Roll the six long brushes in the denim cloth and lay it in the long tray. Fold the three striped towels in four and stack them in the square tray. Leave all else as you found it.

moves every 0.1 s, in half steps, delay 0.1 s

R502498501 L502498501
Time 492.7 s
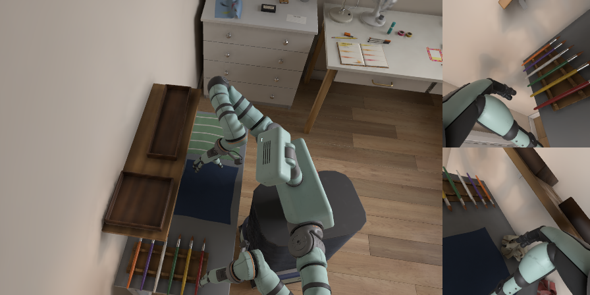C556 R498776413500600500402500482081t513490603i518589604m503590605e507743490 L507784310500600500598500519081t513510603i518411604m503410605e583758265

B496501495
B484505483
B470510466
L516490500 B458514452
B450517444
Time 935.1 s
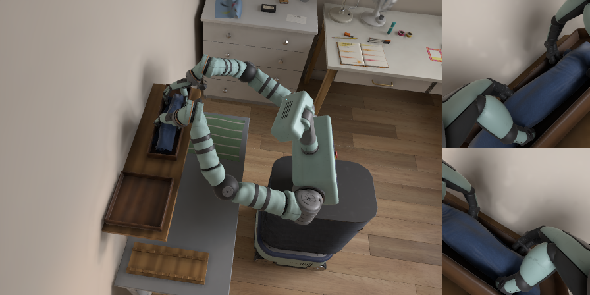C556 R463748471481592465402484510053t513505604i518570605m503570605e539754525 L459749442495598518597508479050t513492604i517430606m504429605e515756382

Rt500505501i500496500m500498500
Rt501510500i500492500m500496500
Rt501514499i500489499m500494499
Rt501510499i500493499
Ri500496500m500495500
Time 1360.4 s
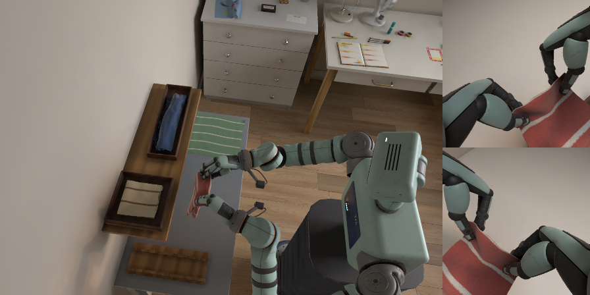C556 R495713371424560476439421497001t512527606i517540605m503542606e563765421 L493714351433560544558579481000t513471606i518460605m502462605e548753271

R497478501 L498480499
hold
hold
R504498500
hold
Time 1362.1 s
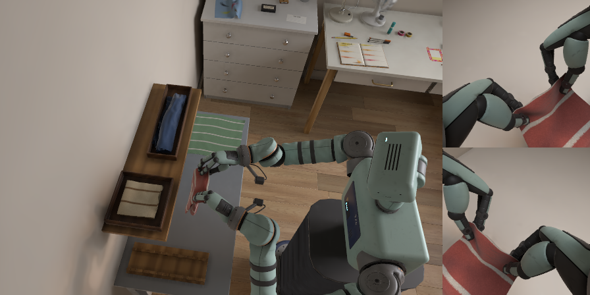C556 R494709371424560476439421497001t512527606i517540605m503542606e562761420 L492709350433560544558579481000t513471606i518460605m502462605e547750272

B514500500
R499500502 B528500500
R489504503499500497500 L489504503499500497500 B540500500
R485506503 B546500500
B545500500
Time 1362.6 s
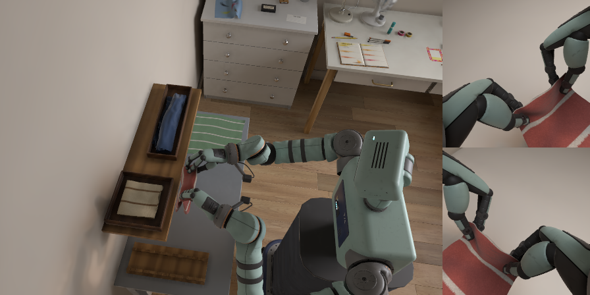C556 R482709372424560476439421498001t512527606i517540605m503542606e551761421 L479709352433560544559579481000t513471606i518460605m502462605e536750273

B537500500
B524500500
hold
hold
hold
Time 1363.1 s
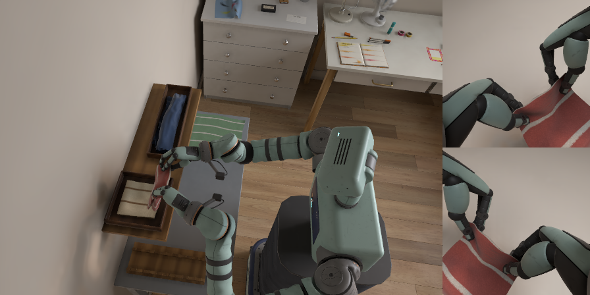C556 R466709374424560476438421498001t512527606i517540605m503542606e534761422 L464709354433560544559579481000t513471606i518460605m502462605e519749275

hold
hold
hold
hold
hold
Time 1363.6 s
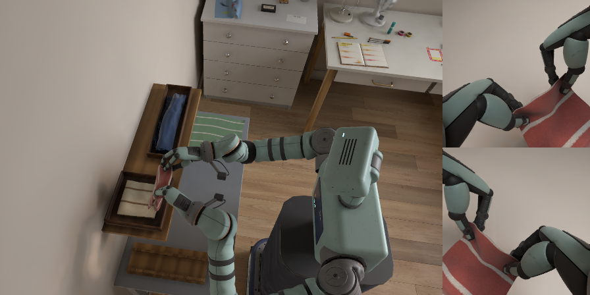C556 R466709374424561476438422498001t512527606i517540605m503542606e535761423 L464710354434561544559578481000t513471606i518460605m502462605e520749275

R509494500
hold
hold
L499500502
hold
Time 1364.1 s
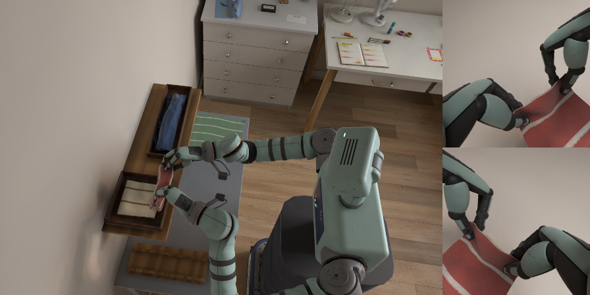C556 R467709374424560476438421498001t512527606i517540605m503542606e535761423 L465709354433560544559579481000t513471606i518460605m502462605e520749275

hold
hold
hold
hold
hold
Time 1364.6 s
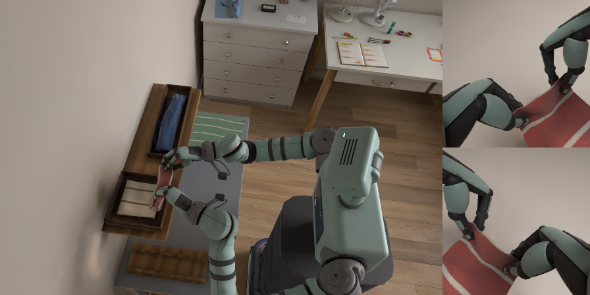C556 R467709374424560476438421498001t512527606i517540605m503542606e535761423 L465709354433560544559579481000t513471606i518460605m502462605e520749275

hold
hold
hold
hold
hold
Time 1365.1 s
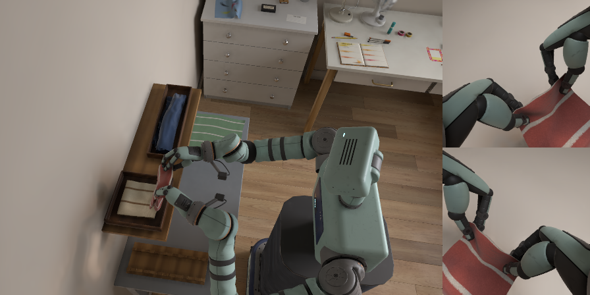C556 R467709374424560476438421498001t512527606i517540605m503542606e535761423 L465709354433560544559579481000t513471606i518460605m502462605e520749275

hold
hold
hold
hold
hold
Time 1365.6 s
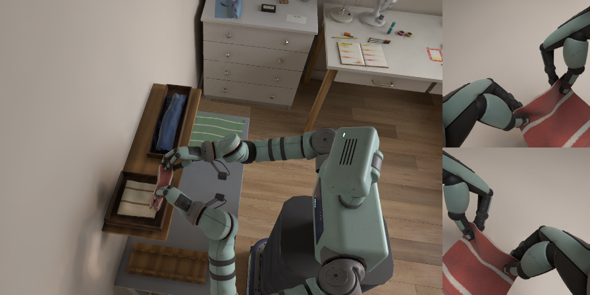C556 R467709374424560476438421498001t512527606i517540605m503542606e535761423 L465709354433560544559579481000t513471606i518460605m502462605e520749275

R492498502 L492498502
R480502503 L480502503
R472504505 L473504503
R469504506 L469504503
R469504506 L468504505
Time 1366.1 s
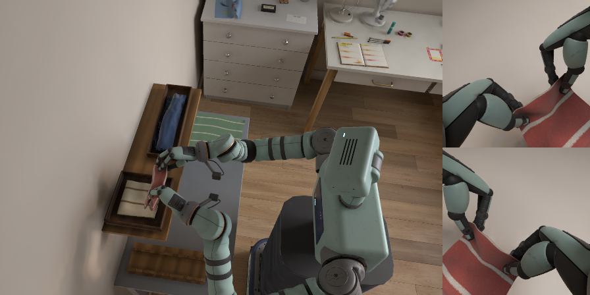C556 R462710374424560476438421498001t512527606i517540605m503542606e535761424 L460710354433561544559579481000t513471606i518460605m502462605e520750276

R472504505 L470504504
R472504505 L470502504
R469504506 L470502504
R468506505 L470504504
R469506506 L468504505
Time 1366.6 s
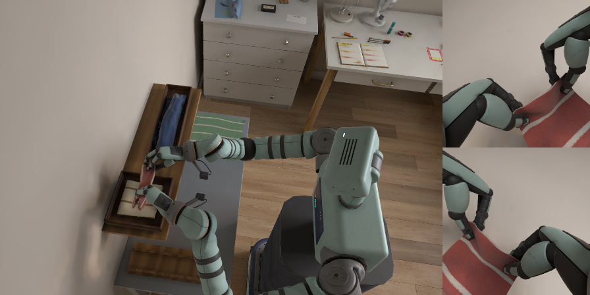C556 R453712375424560476438421498001t512527606i517540605m503542606e534759424 L450712355433560544559579481000t513471606i518460605m502462605e519749278

R470506504 L468506505
R470506504 L470506504
R472508505 L473508503
R472510505 L472510505501498503500
R472510505 L472510505
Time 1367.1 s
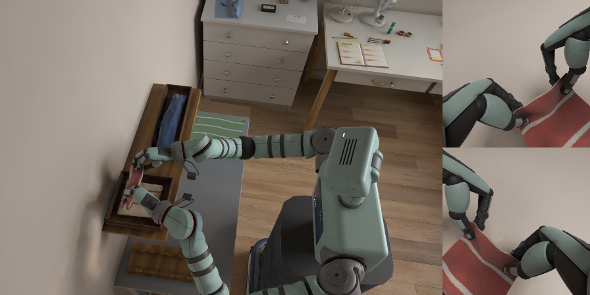C556 R444715377424560476438421498001t512527606i517540605m503542606e533756425 L441715356433560544559579481000t513471606i518460605m502462605e518748281

R472512505 L472512505500500500500
R472512505 L472512505
R475514504 L473514503
R484520505 L483520502
R495526502 L495526502
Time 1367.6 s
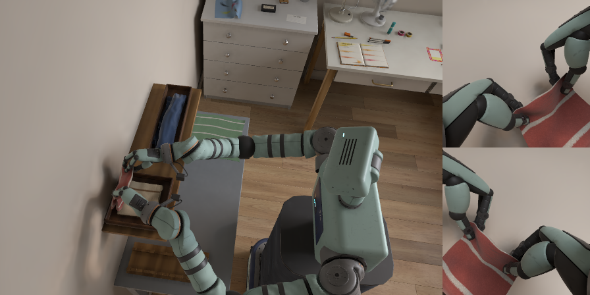C556 R435720378424560476438421498001t512527606i517540605m503542606e532755424 L432720357433560543559579481000t513471606i518460605m502462605e517748284

R507528499 L507526499
R517524498e510520508 L517524498498500499500
R526522498501500498500e509520509 L527522497499500497500
R530518499500500496500 L530520496498500495500
R530520496499500493500 L530520496498500495500e506512485
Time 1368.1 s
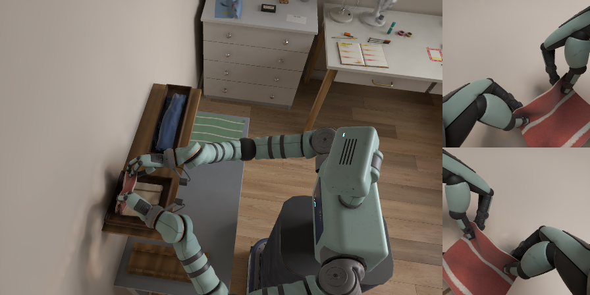C556 R438728378424561476438422498001t512527606i517540605m503542606e535760425 L435728357434561543560578481000t513471606i518460605m502462605e519753283

R528518495501500494500 L530518496498500495500
R530518496501500494500 L530520496497500494500
R529520498500500491500 L529518498498500492500
R529518498500500491500m501492496 L529518498498500492500
R529520498500500491500 L527520497498502492500
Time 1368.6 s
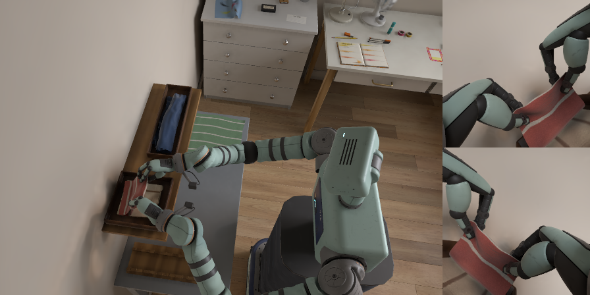C556 R446734376429566477432426497001t512527606i517540605m503542606e538766426 L443734356438566542564574480000t513471606i518460605m502462605e521758279

R527520497500500491500 L527522497496500491500
R524522497500500488500 L524520497497500489500
R522520498500500488500 L522518498497500489500
R519516499500500491500 L519516499496500491500
R512508500501500494500 L512508500
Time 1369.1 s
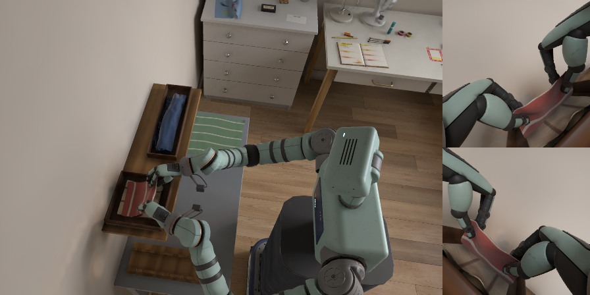C556 R452740376435572477426433497001t512527606i517540605m502541606e540771425 L449740355444572540571567478000t513471606i518460605m502462605e523761277

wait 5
R502496501
hold
hold
R497486501501500503500 L497486501502502501500
R492476502500500504500 L490476501503502504500
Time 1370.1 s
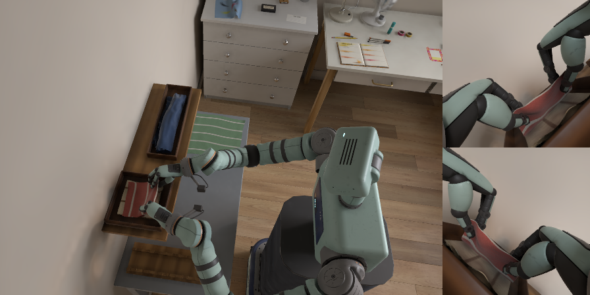C556 R453741375437574477425434497001t512527606i517540605m502541606e540772425 L450741355445573539571566477000t513471606i518460605m502462605e523761276

R486472504499502506500 L486472501502500505500
R485470503500502509500 L485470503502500508500
R485468503500500509500 L485468503502502508500
R486468504501500507500 L485468503502502508500
R486468504501502507500 L485466503502500508500
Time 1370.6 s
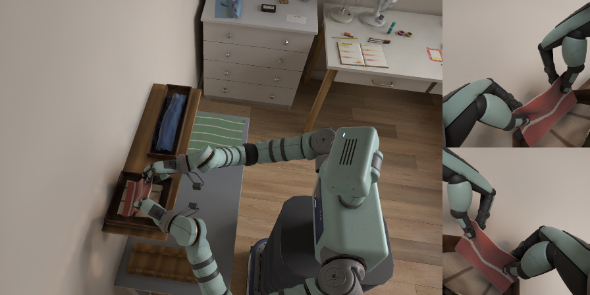C556 R448734376432570477429430498001t512527606i517540605m502541606e538767424 L445735356441570541568570477000t513471606i518460605m502462605e521757278

R485470503500502509500 L485468503503500506500
R484470505500502509500 L483470502503502506500
R482472504499502506500 L480472503501502507500
R477476504499502506500 L476476503502502505500
R477480505500504504500 L475478504502504505500
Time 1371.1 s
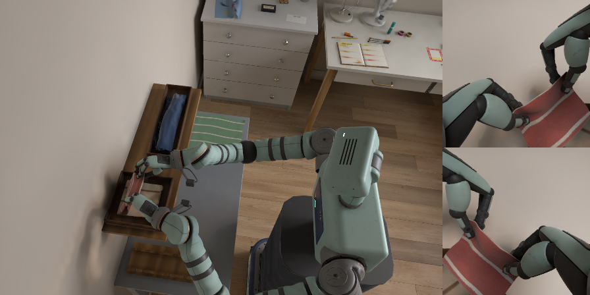C556 R443727377427565478433425499001t512527606i517540605m502541606e535762424 L439727356438565543563575478000t513471606i518460605m502462605e519753280

R477480505500504504500 L475480504502504505500
R477480504500502504500 L473480503503502504500
R477478504502504505500 L473480503503502504500
R477482505501504507500 L475482504502504505500
R482496504 L480494503
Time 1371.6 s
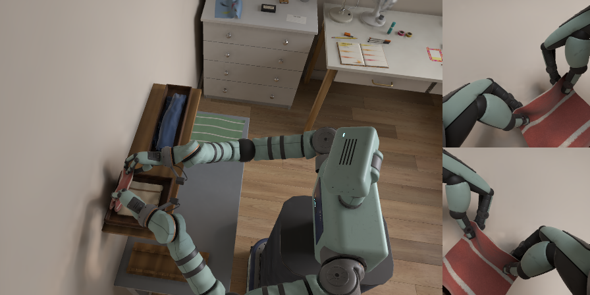C556 R435722378424562481437423501001t512527606i517540605m502541606e532756421 L431722358437562546559577478000t513471606i518460605m502462605e517747284

R490512501499502502500 L488512500501502503500
R504520500e503510504 L503520499
R516524500 L517524498498500499500
R523522499501500498500 L526522498499500497500
R529518498500500496500 L529518498499500497500
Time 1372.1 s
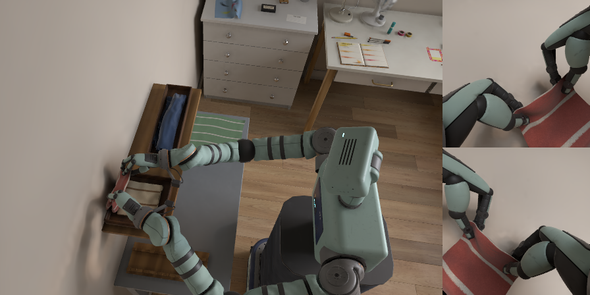C556 R433726378422560482438421502001t512527606i517540605m502541606e533758422 L429726358436561548557578477000t513471606i518460605m502462605e517748284

R530518496499500493500 L530518496498500495500
R530518496499500493500 L530520496497500494500e507510483
R529518498499498493500 L529518498497500494500
R529520498499498493500 L529518498498500492500
R527518497499500493500 L529518498498500492500
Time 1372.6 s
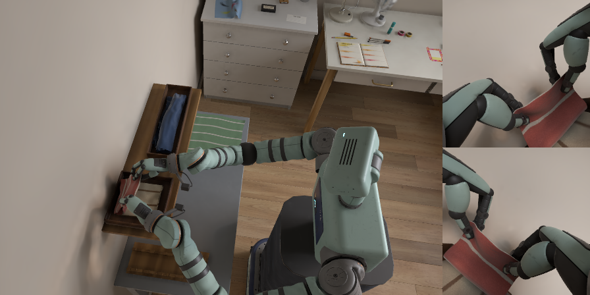C556 R440732377426565481434425502001t512527606i517540605m502541606e536764422 L436732357439564546561575476000t513471606i518460605m502462605e520753280

R526518498500500491500 L529520498497498494500
R526520498500498491500 L527520497495498493500
R524522497500498491500 L524522497496500491500
R522520498500500491500 L522518498498500492500
R519516499499500493500 L520516497498500492500
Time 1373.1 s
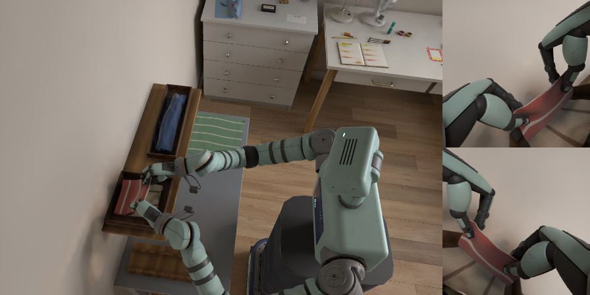C556 R448739376432571481428431501001t512527606i517540605m502541606e539770422 L444739356444571543567569474000t513471606i518460605m502462605e522758276

R512508500 L513508498
hold
L503496502
hold
hold
Ri499489495m502493496 Li498512494m502506497
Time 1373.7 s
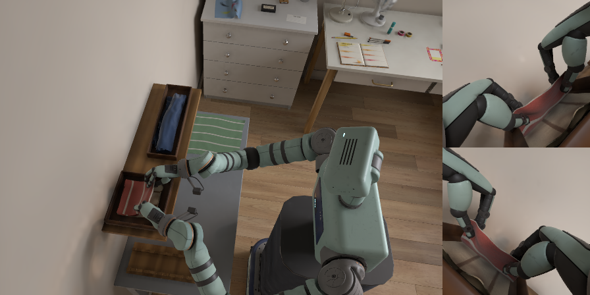C556 R449741376434572480426433501001t512527606i517540605m502541606e540772422 L446741356446573543569567473000t513471606i518460605m502462605e522759276

R503494499t502516495i500496498m502499498 L503494499t501486495i499505498m501500499
R504492500t501503498i501511502m501510500 L503492499t500499498i500492500m501489500
R506492501t500494499i500516501m501517500 L504492500t500508499i500484501m500482500
R506492501t500491499i500519500m500516499 L506492501t499511500i500481501m501484500
R509492500t500490500i499512499 L509492500t499511500i499485500m501487500
R513494498t500495500i500505499m500504499 L514494499t500505500i500494499m500494500
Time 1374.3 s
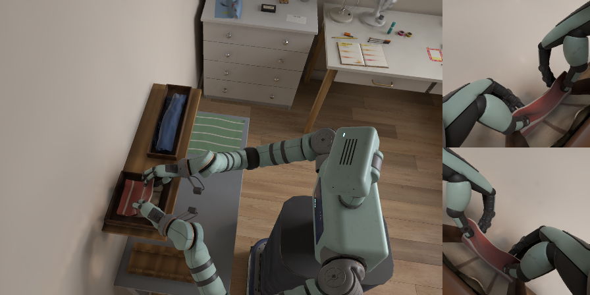C556 R450740376434572480426433501017t513525605i518554606m504555606e540771422 L446740355446573543569567473016t513476604i518447606m503447606e522758276

R515494497m500501500 L517494498i500499499
R520494497 L519494499
R522494498 L522494498
R523494499 L524496497
R526494498e504506505 L526496498
